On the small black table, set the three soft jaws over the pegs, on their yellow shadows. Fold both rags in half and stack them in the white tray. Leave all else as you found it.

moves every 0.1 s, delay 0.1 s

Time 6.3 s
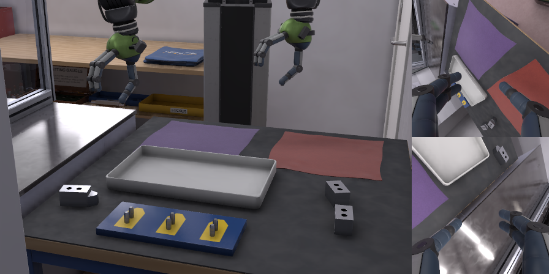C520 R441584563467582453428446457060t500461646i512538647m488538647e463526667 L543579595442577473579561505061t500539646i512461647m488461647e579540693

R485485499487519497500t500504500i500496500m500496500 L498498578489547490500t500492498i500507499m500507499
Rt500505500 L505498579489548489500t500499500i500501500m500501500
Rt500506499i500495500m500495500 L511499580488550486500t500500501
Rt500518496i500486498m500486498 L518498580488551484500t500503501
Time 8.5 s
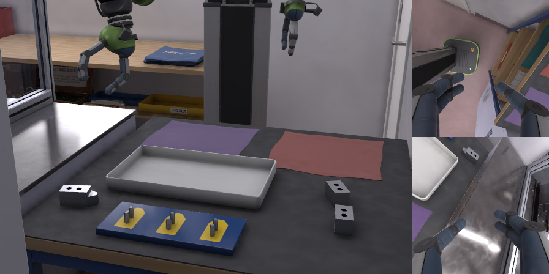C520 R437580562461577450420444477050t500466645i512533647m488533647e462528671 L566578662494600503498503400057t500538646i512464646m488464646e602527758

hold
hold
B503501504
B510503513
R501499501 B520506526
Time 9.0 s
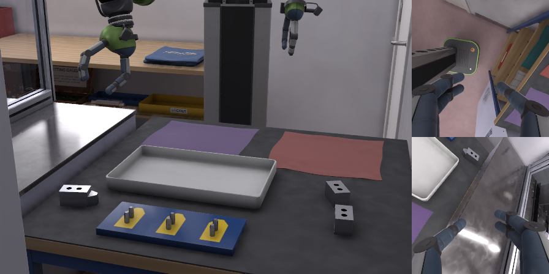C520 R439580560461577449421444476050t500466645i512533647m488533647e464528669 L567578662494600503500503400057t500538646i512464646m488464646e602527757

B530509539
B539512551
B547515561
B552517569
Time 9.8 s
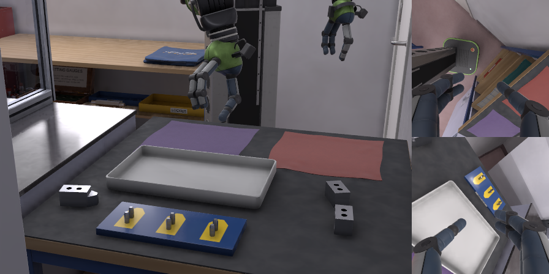C520 R518581502481577439434444450050t500466645i512533647m488533647e504528613 L603578641493600501534503406057t500538646i512464646m488464646e603527744

B550517567
B545515560
B537511549
B528508537
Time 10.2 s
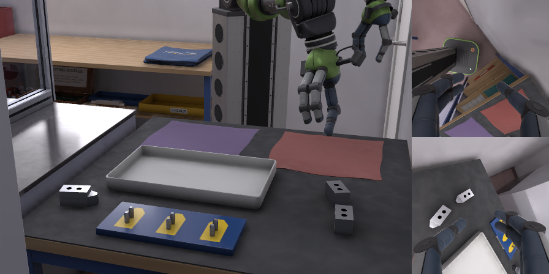C520 R564581485491577437444444439050t500466645i512533647m488533647e530529592 L624578637493600500550504413057t500538646i512464646m488464646e606527738

B518505524
hold
hold
hold
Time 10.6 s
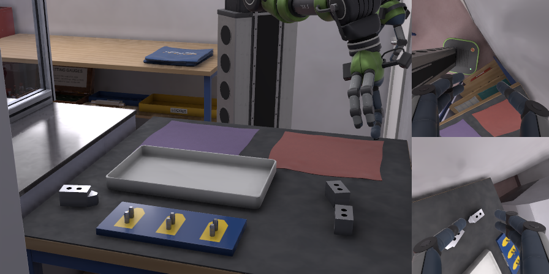C520 R576580482494577436446444437050t500466645i512533647m488533647e537529588 L629578636493600500553503415057t500538646i512464646m488464646e606526737

hold
hold
hold
hold
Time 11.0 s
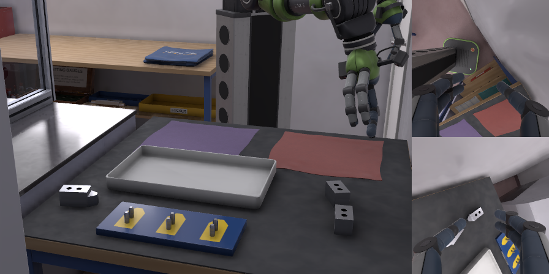C520 R575580482494577436446444437050t500466645i512533647m488533647e537528587 L628578636493600499553503415057t500538646i512464646m488464646e606527736

hold
hold
hold
hold
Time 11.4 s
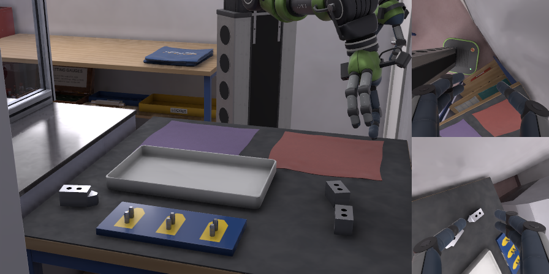C520 R575580482494577436446444437050t500466645i512533647m488533647e537528588 L629578636493600500553503415057t500538646i512464646m488464646e606527736

hold
hold
R498497498499505497500
R495494495499512493500
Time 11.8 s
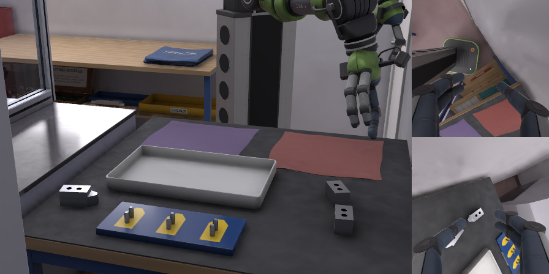C520 R575580482494577436445444437050t500466645i512533647m488533647e537528587 L629578636493600500553503415057t500538646i512464646m488464646e606527736

R491490489498524487500
R487487483498535480500
R484486478499545473500
R481488474500549468500
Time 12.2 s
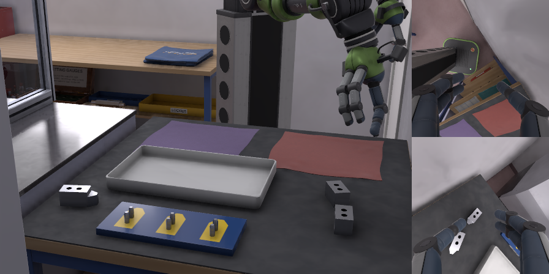C520 R571577477487578438418456462050t500466645i512533647m488533647e535528587 L628578637493600499553503415057t500538646i512464646m488464646e606527736

R482492474501548467500
R482495476501544468500
R486498482501534473500
R489499488500524480500
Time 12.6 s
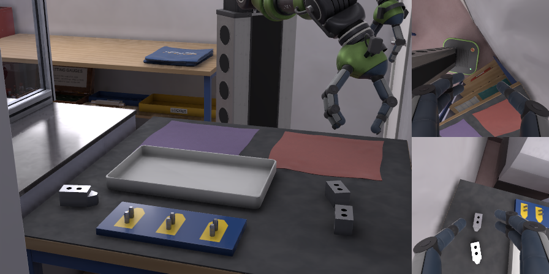C520 R566575469487584447401490510050t500466645i512533647m488533647e533527584 L629578636493600500553503415057t500538646i512464646m488464646e606527736

R494500494500513489500
R497500498500506495500
hold
hold
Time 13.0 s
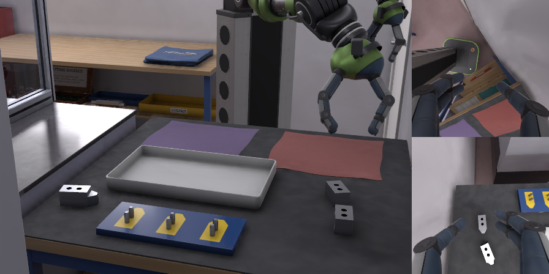C520 R564575467489585449402500521050t500466645i512533647m488533647e532527584 L628578636493600500553503415057t500538646i512464646m488464646e606527736

hold
R500500502 L500501501
R500506502e500507501 L499506501e500507500
R500514502e500515500 L499515501e500515500
R500523501e500523500 L499524501e500523500
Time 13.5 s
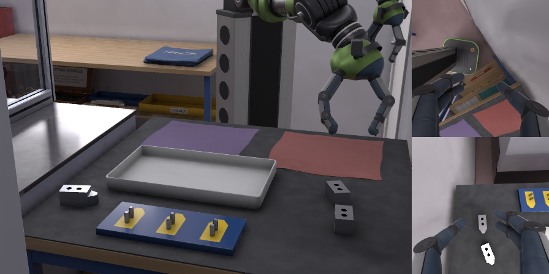C520 R564577467489585448402500521050t500466645i512533647m488533647e532529584 L628579636493600499553503415057t500538646i512464646m488464646e606528736

R500530501e500526500 L500531501e500527500
R500531500e500527500 L500532501e499528500
R500529501e500528500 L500530501e499528500
R499528501e500528500 L500528501e500528500
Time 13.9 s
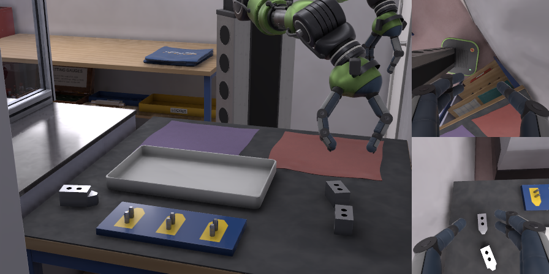C520 R564586467489585448402500521050t500466645i512533647m488533647e532538584 L628589636493600500553503415057t500538646i512464646m488464646e606537736

R499526501e500528500 L500527501e500528499
R499527501e500528500 L500527501e500528499
R500527501e500528500 L500527501e500528499
R500526501e500528500 L499527501e500528500
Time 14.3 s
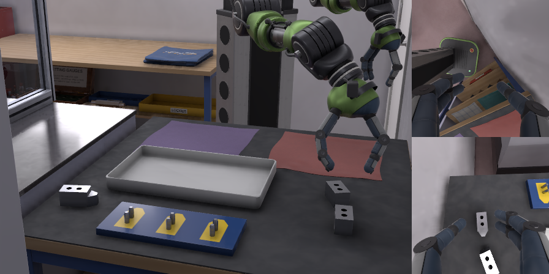C520 R564595467489585448402500521050t500466645i512533647m488533647e532547584 L629598636493600499553503415057t500538646i512464646m488464646e606547736

R500525501e500528500 L499526501e500528500
R500520501e500528500 L499521501e500528499
R500513501e500520500 L500514501e500521499
hold
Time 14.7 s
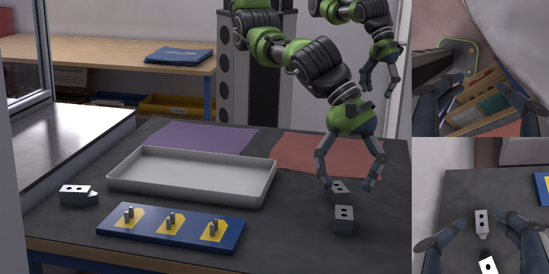C520 R564604467489585448402500521050t500466645i512533647m488533647e532556584 L628606636493600499553503415057t500538646i512464646m488464646e606555736

R500501501
hold
hold
hold
R500501501
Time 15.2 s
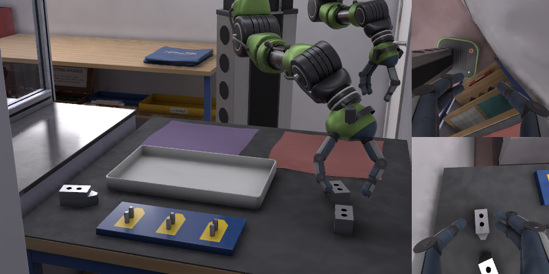C520 R564605467489585448402500521050t500466645i512533647m488533647e532556584 L628607636493600500553503415057t500538646i512464646m488464646e606556736

R499506501
R499514501
R499524501
R498532501499500500500
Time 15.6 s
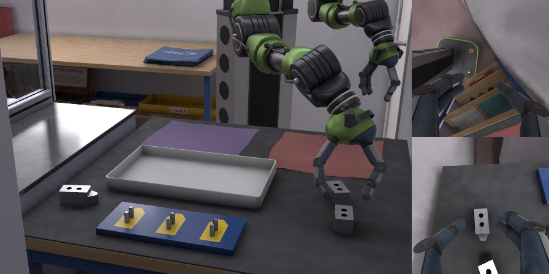C520 R564608467489585449402500521050t500466645i512533647m488533647e532556584 L628607636493600500553503415057t500538646i512464646m488464646e606556736

R498532501
R498526502
R499516502
hold
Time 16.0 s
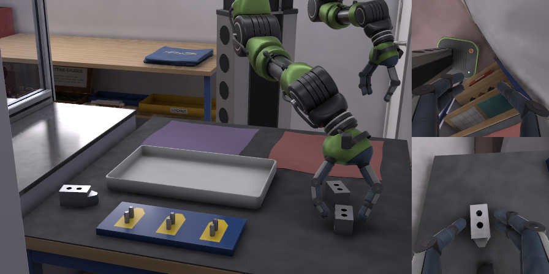C520 R564618468489585448402500521050t500466645i512533647m488533647e532556583 L628607636493600500553503415057t500538646i512464646m488464646e606556736

hold
Rt500504500i500496500m500496500
R500499501t500505500i500495500m500495500
Rt500505500i500495500m500495500
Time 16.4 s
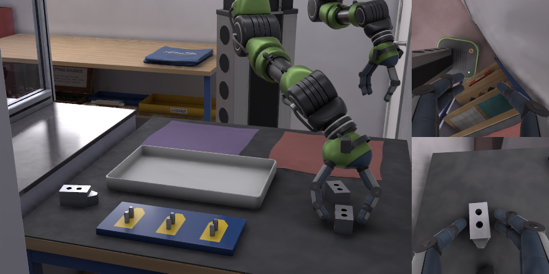C520 R564619468489585448402500521045t500468646i512531647m488531647e532556583 L628607636493600500553503415057t500538646i512464646m488464646e606556736

Rt500505500i500495500m500495500
Rt500505500i500495500m500495500
Rt500505500i500495500m500495500
Rt500505500i500495500m500495500
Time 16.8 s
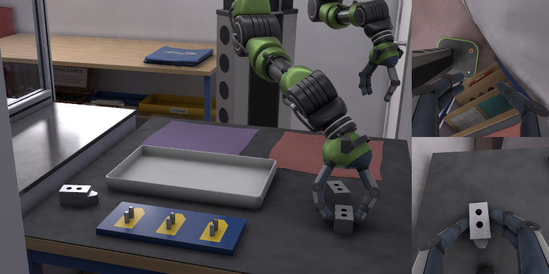C520 R564618468489585448402500521034t500474646i512525647m488525647e532556583 L628607636493600500553503415057t500538646i512464646m488464646e606556736

Rt500505500i500495500m500495500
Rt500501500i500495500m500495500
Ri500495500m500495500
Rt500507498i500495499m500495499
Rt500520492i500487495m500487495
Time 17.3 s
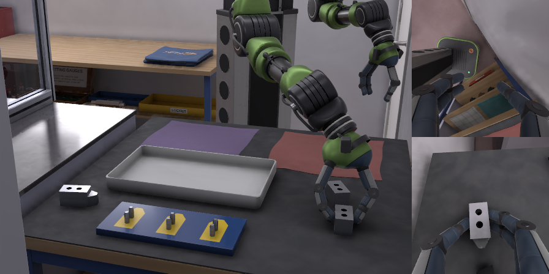C520 R564618468489585448402500521028t500476646i512521647m488521647e532556583 L628607636493600500553503415057t500538646i512464646m488464646e606556736

Rt500531485i500479491m500479491
Rt500532484i500477490m500477490
Ri500476490m500476490
Rt500529486
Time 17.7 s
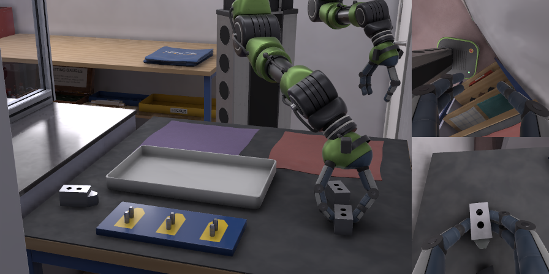C520 R564619468489585448402500521024t500479644i512521647m488521647e532556583 L628607636493600500553503415057t500538646i512464646m488464646e606556736

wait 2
R500493501
R499485501
R494474500
R485467498500501500500
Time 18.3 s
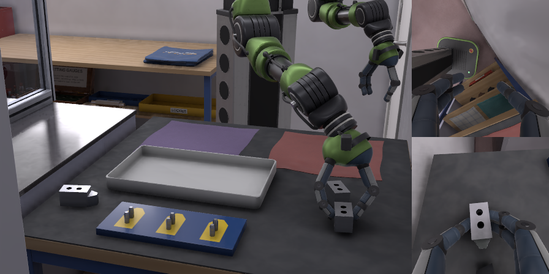C520 R564615467489585448402500521024t500479644i512521647m488521647e532556584 L628607636493600500553503415057t500538646i512464646m488464646e606556736

R466468495
R448474491501502501500
R433482489501503501500
R427488487
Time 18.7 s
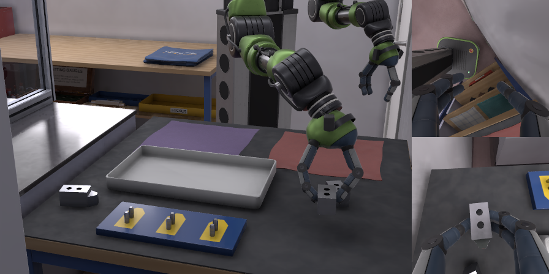C520 R550606465488585449403499523024t500479644i512521647m488521647e527557583 L629607636493600500553503415057t500538646i512464646m488464646e606556736

R423493487500503500500
R420496487500503500500
R420500487500504500500
R423501488499503500500
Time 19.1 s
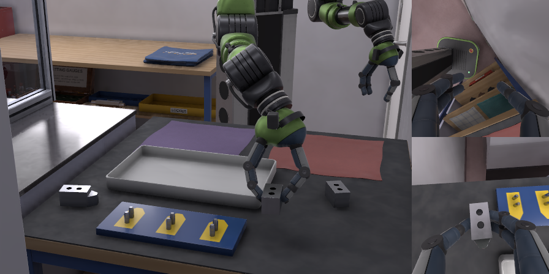C520 R524605460486585449403500526024t500479644i512521647m488521647e518555580 L628607636493600500553503415057t500538646i512464646m488464646e606556736

R437502490
R453502493499502500500
R474500497
hold
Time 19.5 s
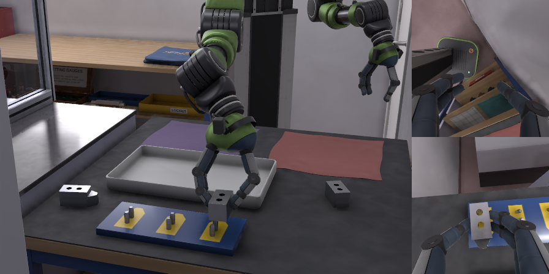C520 R506606457485585449404500528024t500479644i512521647m488521647e511552576 L628607636493600500553503415057t500538646i512464646m488464646e606556736

R497498501t500528487i500475489m500475489
hold
hold
hold
hold
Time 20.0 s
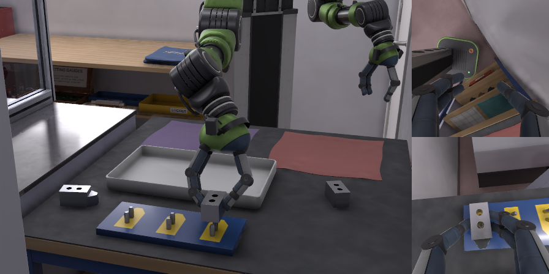C520 R505606457485585449404500529024t500479644i512520646m488520646e510551576 L628607636493600500553503415057t500538646i512464646m488464646e606556736

hold
R502498501
hold
hold
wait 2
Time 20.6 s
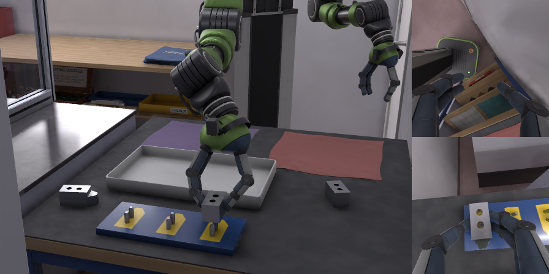C520 R506606457485585449404500529024t500479644i512520646m488520646e510551576 L628607636493600500553503415057t500538646i512464646m488464646e606556736

R500499502
R500500502
R500502503
R500503503500501501500
R501504503
R501504502
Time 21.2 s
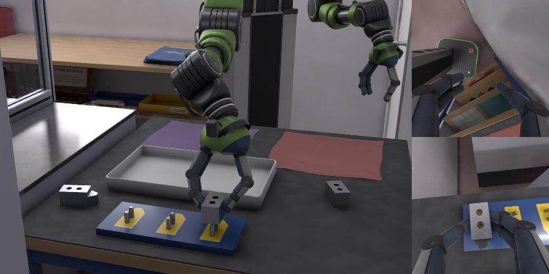C520 R505608457484585449404499529024t500479644i512520646m488520646e511552576 L628607636493600500553503415057t500538646i512464646m488464646e606556736

R501504502500501501500
R500504502
R500504501
R500504501
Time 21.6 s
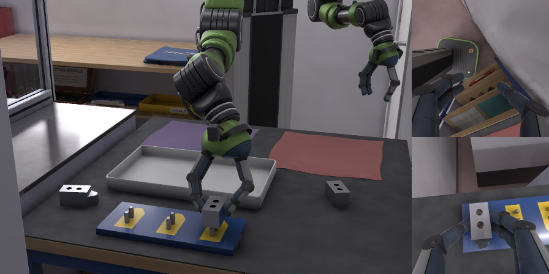C520 R506610457483585450405498530024t500479644i512520646m488520646e511552576 L628607636493600500553503415057t500538646i512464646m488464646e606556736

R500504501
R501505502
R501505502
R500505502
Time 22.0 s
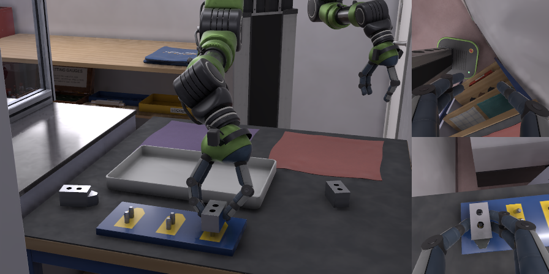C520 R506612457483585450405498530024t500479644i512520646m488520646e511551576 L628607636493600500553503415057t500538646i512464646m488464646e606556736

R500505501t500527488
R500505501
R501505501
R501505502
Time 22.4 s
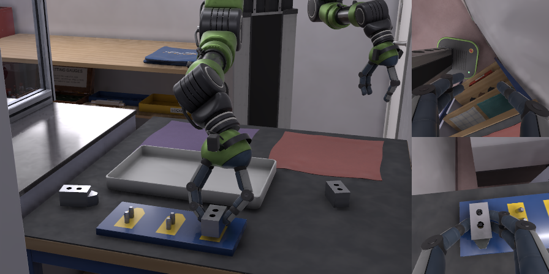C520 R505614457483585449405499530024t500479644i512520646m488520646e511551575 L628607636493600500553503415057t500538646i512464646m488464646e606556736

R500504502
hold
hold
hold
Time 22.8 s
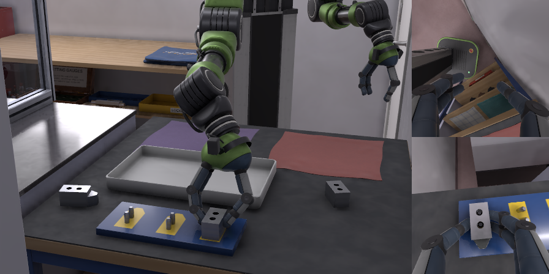C520 R505615457483584449405498530024t500479644i512520646m488520646e511551575 L628607636493600500553503415057t500538646i512464646m488464646e606556736

Rt500514495i500487495m500487495
Rt500501500i500499500m500499500
Rt500499500i500501500m500501500
Rt500498500i500503500m500503500
Rt500497500i500504500m500504500
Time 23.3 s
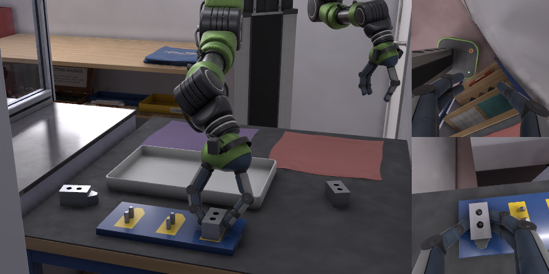C520 R505615458483584449405498530028t500476645i512522647m488522647e511551575 L628607636493600500553503415057t500538646i512464646m488464646e606556736

Rt500492500i500509500m500509500
Rt500488500i500510500m500510500
Rt500492501m500510500
Rm500506500
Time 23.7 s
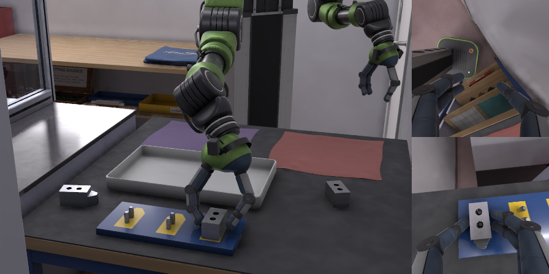C520 R505616458483585450405498530045t500468645i512530647m488530647e511551575 L628607636493600500553503415057t500538646i512464646m488464646e606556736

Rm500502500
hold
hold
R501494501
R501487501
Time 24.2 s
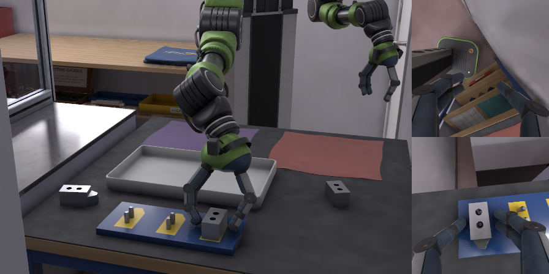C520 R505615457483585449405498530050t500466646i512533647m488534647e511551575 L628607636493600500553503415057t500538646i512464646m488464646e606556736

R497478503500502500500
R490472506502506500500
R476471513504514500500
R459475520507523500500
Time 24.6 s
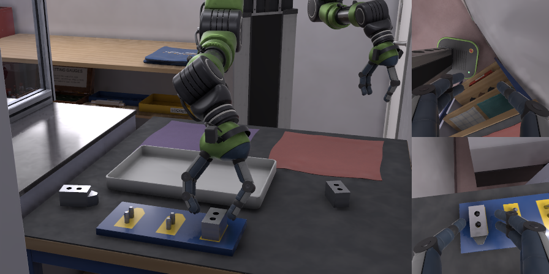C520 R503608459480585452406498535050t500466646i512533647m488534647e511553577 L628607636493600500553503415057t500538646i512464646m488464646e606556736

R443482528509532500500
R433488532509538499500
R428492534508542499500
R427495535505544498500
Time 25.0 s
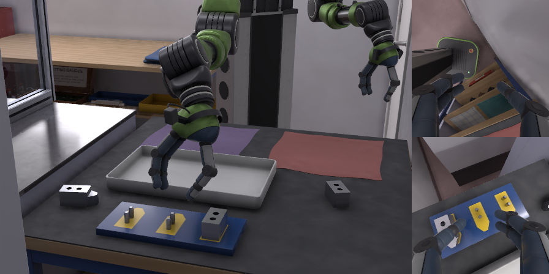C520 R482603469466590471427494568050t500466646i512533647m488534647e507555581 L628607636493600500553503415057t500538646i512464646m488464646e606556736

R426498536503544498500
R426500536500544498500
R426501536498543499500
R428503535495542499500
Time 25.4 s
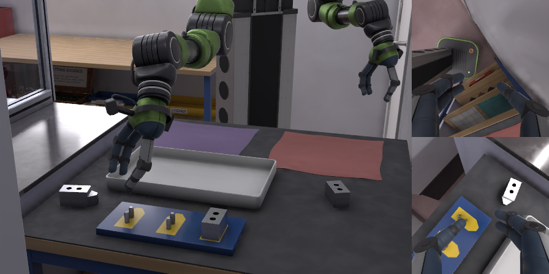C520 R458603480460591492468494594050t500466646i512533647m488534647e502555583 L628607636493600500553503415057t500538646i512464646m488464646e606556736

R436504531494536500500
R450503525495528500500
R468502517496518501500
R483500510498510501500
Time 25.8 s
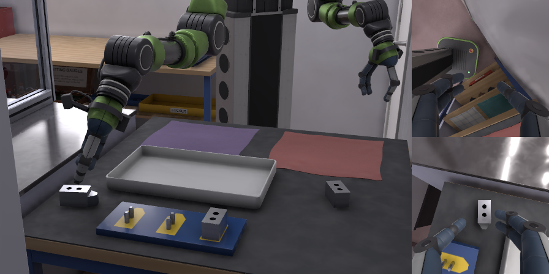C520 R439605489460591502503499600050t500466646i512533647m488534647e498555585 L628607636493600500553503415057t500538646i512464646m488464646e606556736

hold
hold
hold
hold
R501505501
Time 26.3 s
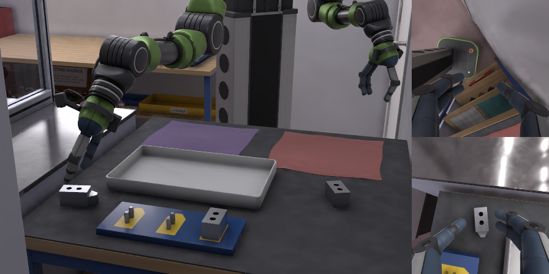C520 R438605490459591502507500600050t500466646i512533647m488534647e498555585 L628607636493600500553503415057t500538646i512464646m488464646e606556736

R501513501
R501524501
R501529501500500499500
R502530501
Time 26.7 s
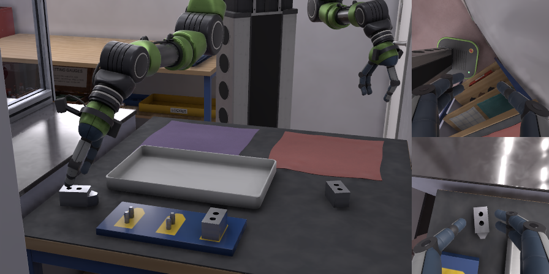C520 R438610490459591503507500600050t500466646i512533647m488534647e498555585 L628607636493600500553503415057t500538646i512464646m488464646e606556736

R502525501
R501516502
hold
hold
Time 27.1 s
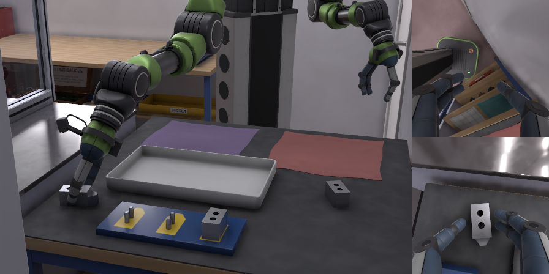C520 R438618490460591503507500600050t500466646i512533647m488534647e497555584 L628607636493600500553503415057t500538646i512464646m488464646e606556736

Rt500504500i500496500m500496500
Rt500505500i500495500m500495500
Rt500505500i500495500m500495500
Rt500505500i500495500m500495500
